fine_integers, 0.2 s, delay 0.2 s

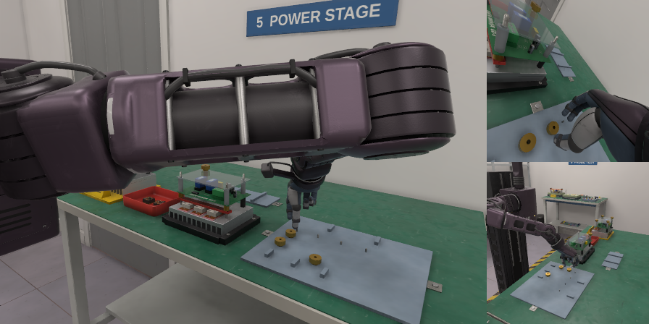R 516 -215 48, 0 0 -100, 86 52 0, 30, tips 13 18 104, 20 61 105, 5 60 105, -9 34 55, -18 33 50. Base. Camera -59 -476 324, 80 55 -24, 57 -82 2
51597,-21529,4753,-15463,-27343,-75,3000,1279,1804,10441,2031,6093,10533,515,6033,10542,-870,3370,5518,-1774,3318,4956,0,0,0

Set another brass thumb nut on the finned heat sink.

51305,-21166,2964,-15463,-27342,56,2999,1221,1816,10440,2028,6099,10531,513,6067,10546,-877,3379,5454,-1739,3319,4976,6,-3,-3
